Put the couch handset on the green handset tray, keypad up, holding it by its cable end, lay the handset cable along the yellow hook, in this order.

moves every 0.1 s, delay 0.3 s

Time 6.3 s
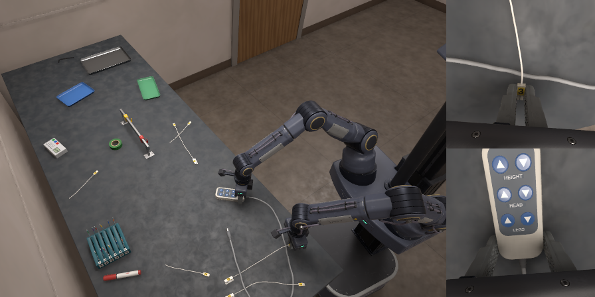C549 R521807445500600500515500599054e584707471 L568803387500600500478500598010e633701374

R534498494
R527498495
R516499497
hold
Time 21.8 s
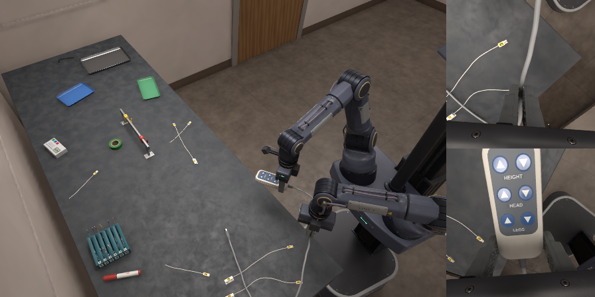C549 R560760430503600492546505588054e617679481 L576760378498599490594498467006e652692361

R500471502499517497500 L481469493497499501500
R500475502499514497500 L484474494497500501500
R500484502499508498500 L490484496498500500500
hold
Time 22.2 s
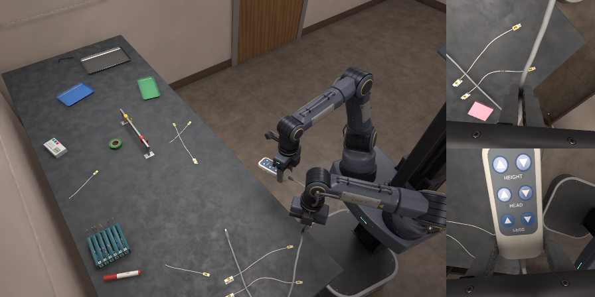C549 R559747431506599489568504573054e619678484 L566746375497599485595498468006e645694366

L501499500
hold
hold
hold
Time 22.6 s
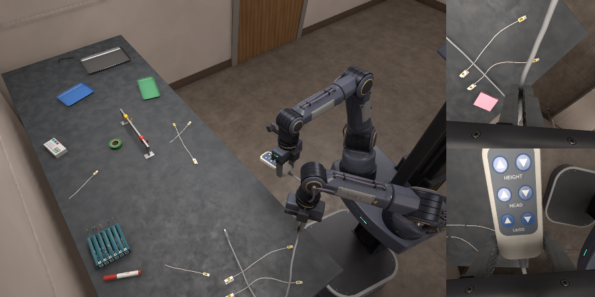C549 R559742432507599487575503566054e620678484 L562741374497598483595497469006e640696370

R501500500500501500500
hold
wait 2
R495489502500502503500 L499489503500495507500
R489478505501504506500 L497479505501491513500
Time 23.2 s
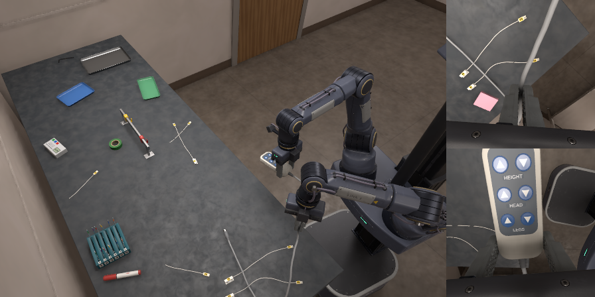C549 R559742432507599487576503565054e620678484 L562741374497598483595497469006e640696369

R488473506501504507500 L497474507502489516500
R487474506501504507500 L497475506503489516500
R486475506502505506500 L497476506503490516500
R486474506502505506500 L496475506504489516500
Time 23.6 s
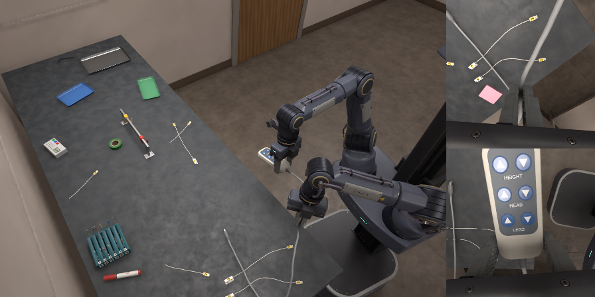C549 R556736433501599488578507562054e620678484 L561736375487598483597509477006e644693369

R487474505501505507500 L496474507504489516500
R487475506500505507500 L497474507505490515500e516493497
R487475506500504507500 L497475507505491515500
R488476505501504506500 L497476505505491514500
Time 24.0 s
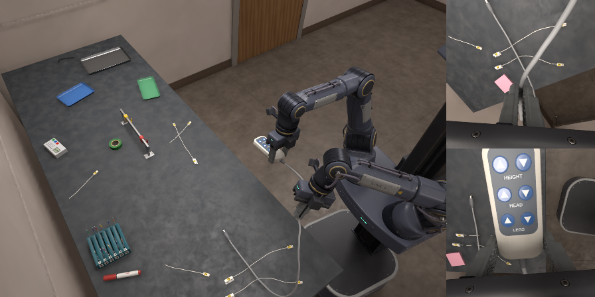C549 R549725435491599490581513558054e620678483 L559725378467593484594533494006e652688369

R493485503 L499485504503495509500
hold
hold
L501499500
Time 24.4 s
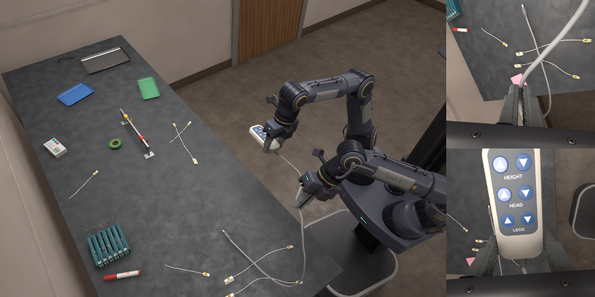C549 R544715438482598492583520553054e620678482 L558715380450585485585551509006e659684368

hold
hold
hold
hold
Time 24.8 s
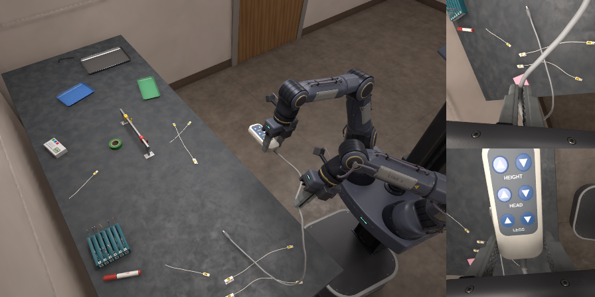C549 R543715438482598492583519553054e619679481 L557715380449585485585553509006e661684368

B500498500
B501493501
B503488502
B504483502
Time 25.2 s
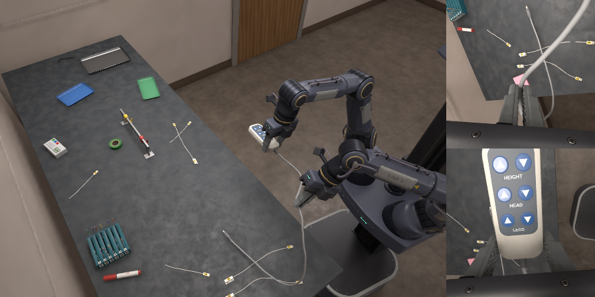C549 R543715438482598492583519553054e619679481 L557715380449585485585552509006e661684368

B504478502
B505472503
B506467504
B507463505
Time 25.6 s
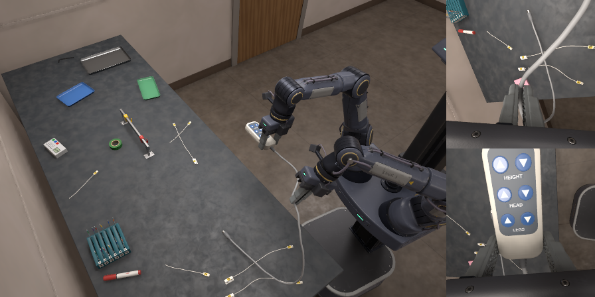C549 R540715441482598492582519553054e616679484 L554715384449585485585552510006e658684372

B509458505
B509455505
B510449506
B511447507
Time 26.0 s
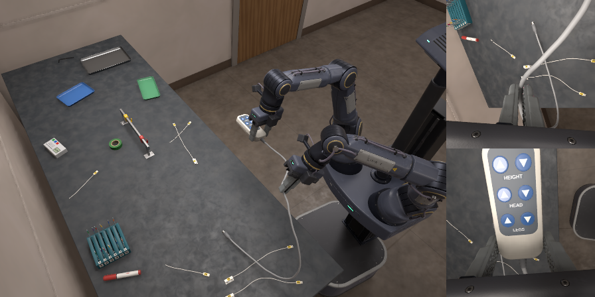C549 R531715452482598492582519554054e608679495 L547715395449585484584552511006e651684383

B512443507
B512440507
B512436508
B513434508
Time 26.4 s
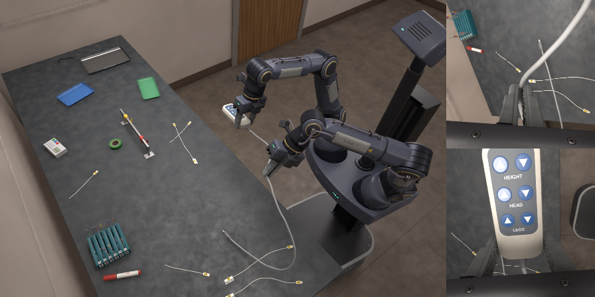C549 R518715468482598491581520556054e594679511 L534715410450585483584553512006e639684400

B514432508
B514430508
B514430509
B515427509
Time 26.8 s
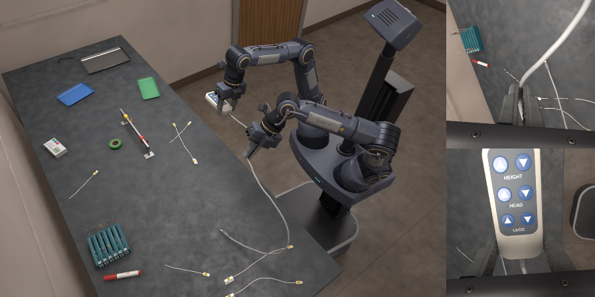C549 R501715487482598491579520558054e577679532 L519715430450585482584553514006e624684421

B515426509
B515425509
R501499501 B515426509
B515425509
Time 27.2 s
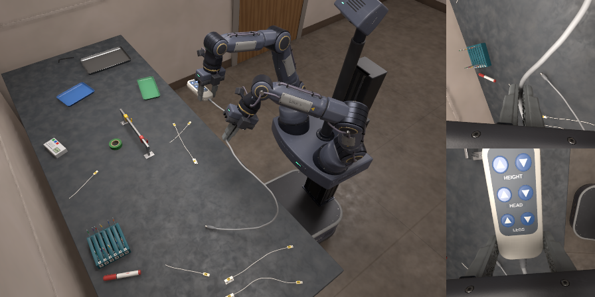C549 R482715507483598491578519560054e556679554 L501715451451585481583553517006e607684445

B514427509
B514429509
B514430508
B514432508
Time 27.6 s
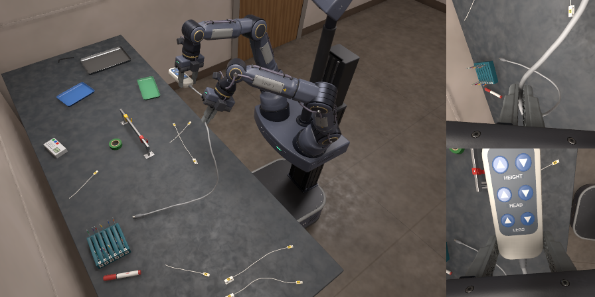C549 R461715528483598490576519562054e534679577 L481715472451585479583552519006e587684469

B513433508
B513436508
B512441507
B511443507
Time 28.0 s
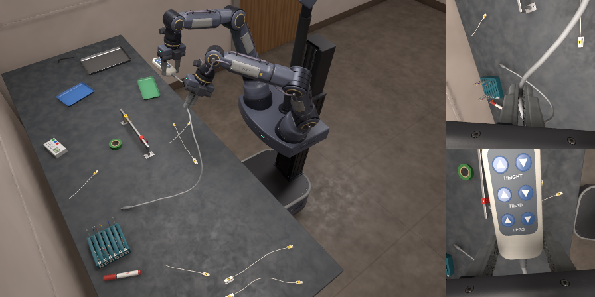C549 R441715547483598490575519564054e513678598 L463715492452585478583553521006e569684492

B511445507
B510450506
B509454505
B508459505
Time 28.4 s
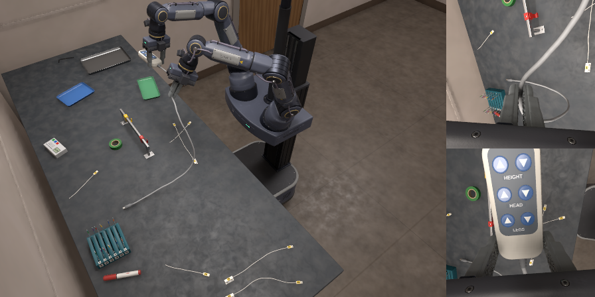C549 R424715563483598489573519565054e494678616 L447715508452585477582552523006e552684511

B507464505
B506467504
B505473503
B505477503
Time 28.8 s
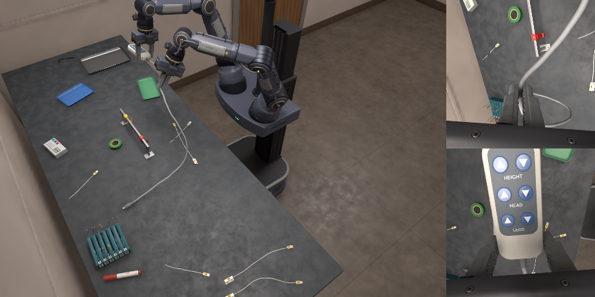C549 R410715575484598489572520566054e479678629 L434715520453585476582552524006e539684525

B504483502
B502488501
B501494501
hold
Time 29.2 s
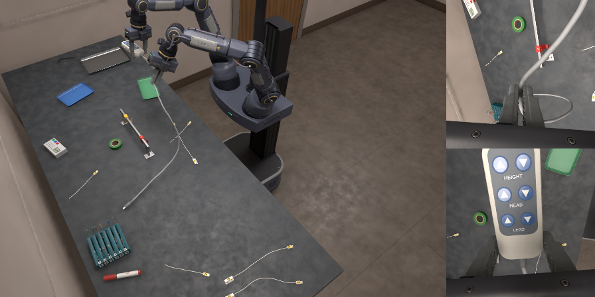C549 R402715581484598489571520567054e470678637 L427715527453585476582552525006e531684534

hold
hold
hold
R497512509500502499500 L492510507499502499500
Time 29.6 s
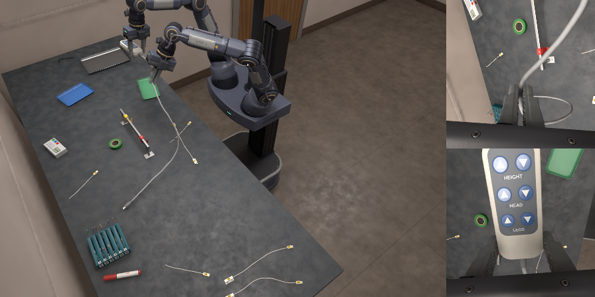C549 R401715583484598489571520567054e467678639 L426715528453585476581552525006e529684536

R493525517500504498500 L482523514499504498500
R489535524500506497500 L473533520499505497500
R488539526501507497500 L471535522498506497500
R487543529501508497500 L469538523498507497500
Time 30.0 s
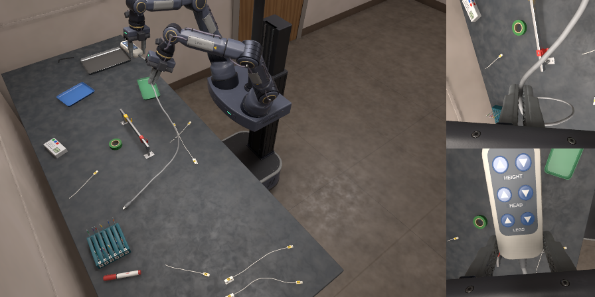C549 R400719585485598489573519566054e467678640 L423718530453585476583552523006e528684536

R487542528501508497500 L469538522498507497500
R488541527501507497500 L470538522498507497500
R488541527502507497500 L470538523498507497500
R488542528502508497500 L470539523499507497500
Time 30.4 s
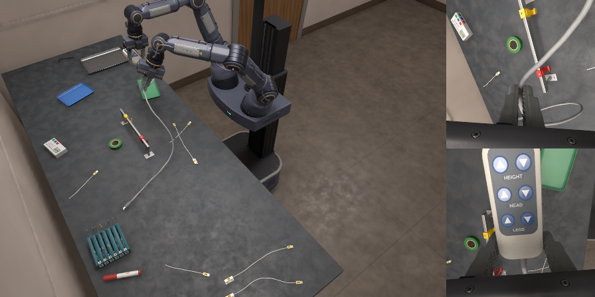C549 R394737596489599492580514558054e466678645 L410734539456587478587548514006e515690538

R489542527501508497500 L470539522499507497500
R492544526501507498500 L474541521499506497500
R497546524502507498500 L479542521500505498500
R504547522502508498500 L486541518502499499500
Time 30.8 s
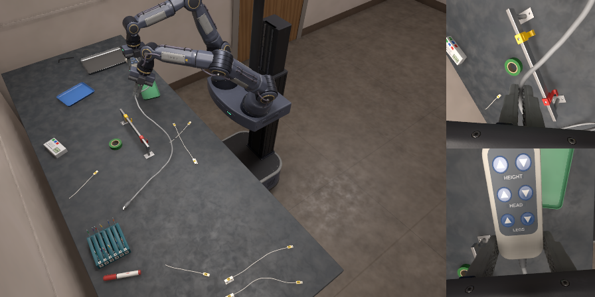C549 R388755608493600495586509549054e462680646 L396751549458589481590543504006e499699542

R510549519502508497500 L492540515505493500500
R515546515501506498500 L497536513506491500500
R517543512501506498500 L501535511506491500500e490516500
R516537511501505498500 L502531510505492500500
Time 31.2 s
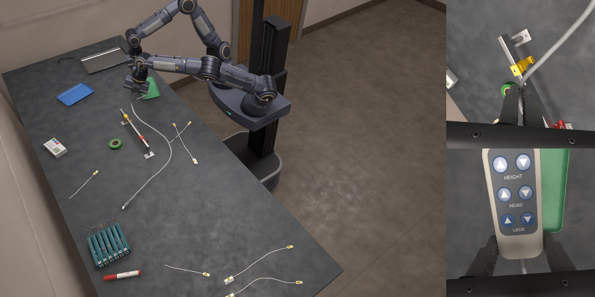C549 R388776618496600498592504540054e457682644 L388769557461591483592540503006e488710548

R512529509501504499500 L502524508504494500500
R508516505 L502513505502497500500
R504503501501501500500
hold
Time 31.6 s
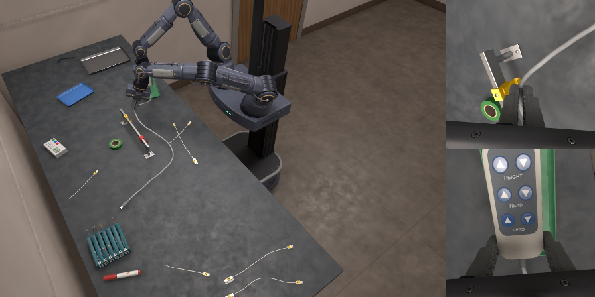C549 R394795623500600499595500532054e453685642 L387784562463592485591539517006e483716549

hold
hold
R501499500
R501505500
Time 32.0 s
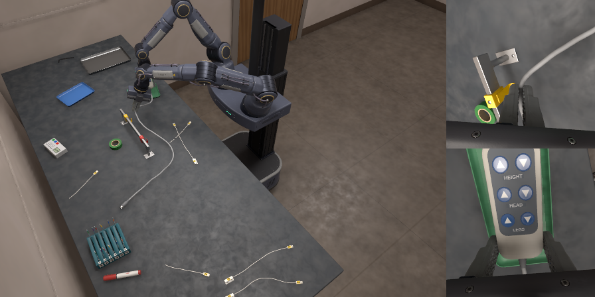C549 R395797624500600500595500531054e452686641 L387786563464592486590539519006e483717550

R501515500
R502520501
R502517501
R502511501
hold
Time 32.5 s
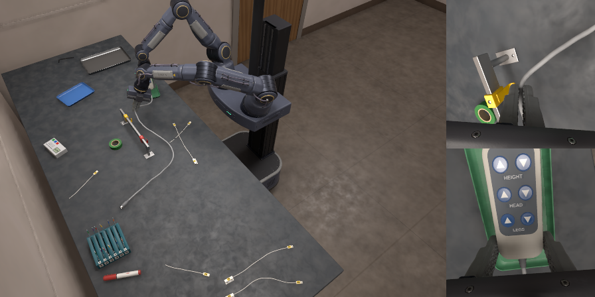C549 R395800624500600500595500531054e450688640 L387786563464592486590539519006e483717550

hold
hold
R502500500500500500510
R502500500500500500509
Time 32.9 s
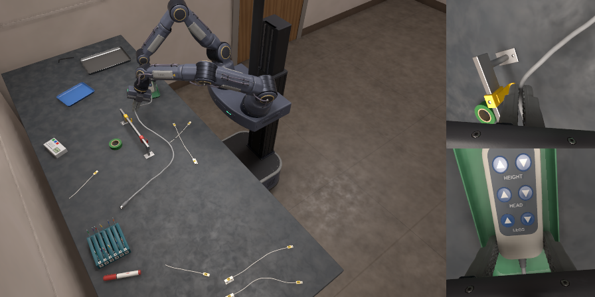C549 R395806624500600500595500531054e447690639 L387786563464592486590539519006e483717550

hold
hold
L496501499501500502500
L486505499502500506500
L480508499502499508500
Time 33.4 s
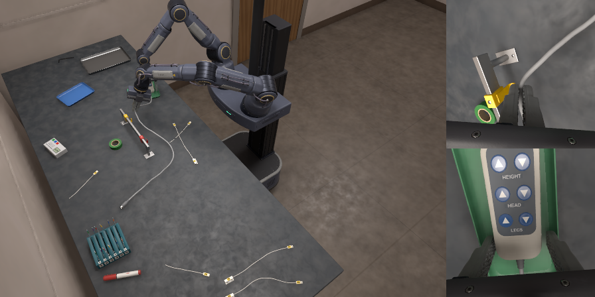C549 R395806625500600500595500531064e447690639 L387786563464592486590539519006e483717550

L481507499502499508500
L487504500502500506500
L495502499
hold
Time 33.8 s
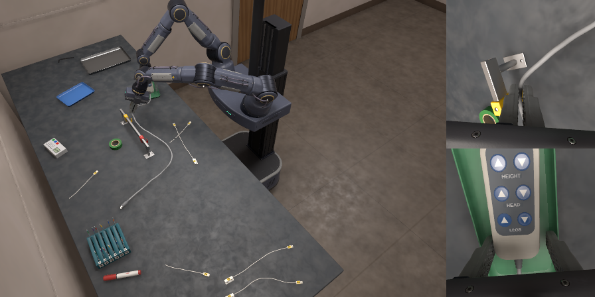C549 R395806624500600500595500531063e447690639 L382788562458590487587544520006e481720550

hold
L501498500
hold
hold
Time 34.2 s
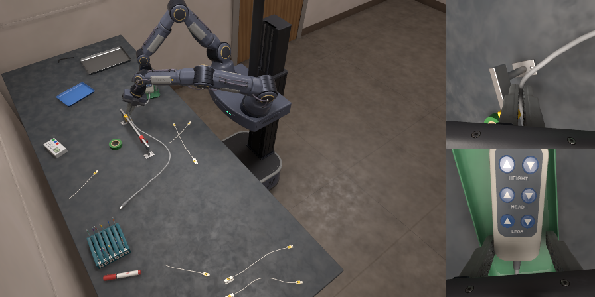C549 R395806624500600500595500531063e447690639 L378790562453588489585548521006e480722550

R501485500
R502470502
R508460510
R514458519 L502500500
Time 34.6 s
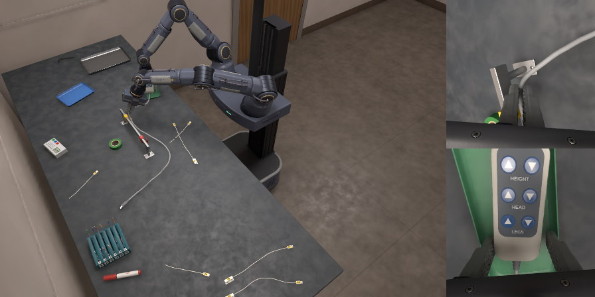C549 R395806625500600500595500531063e447690639 L378790562453588489585548521006e480722550

R518461526 L501506499
R519467528 L501513497499500500500
R517473526 L501516497
R514479520 L502514499
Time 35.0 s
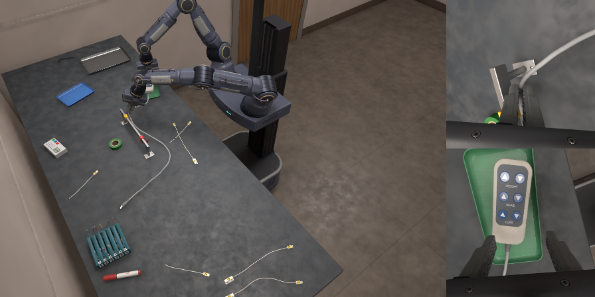C549 R398789630500600500595501531063e456683646 L378790562453588489585548521006e480722550

R508488511 L502509499
hold
hold
hold
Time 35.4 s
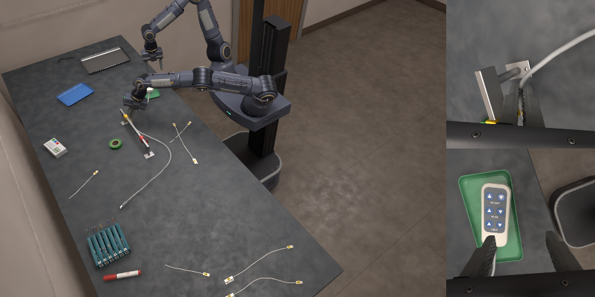C549 R405779640500600499595501531063e467678660 L378797561453588488585548521006e479725550

R502499500
hold
hold
L502498500
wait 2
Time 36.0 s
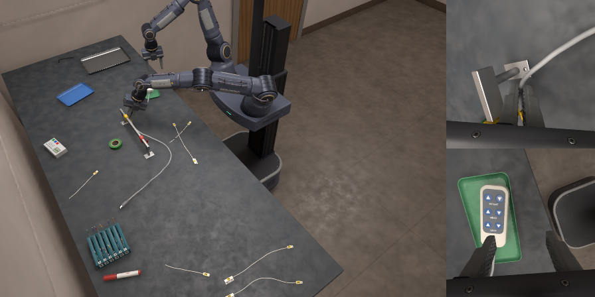C549 R405778640500600500595500531063e468678661 L378797561453588488585548521006e479725549

hold
L501499500500500500513
hold
hold
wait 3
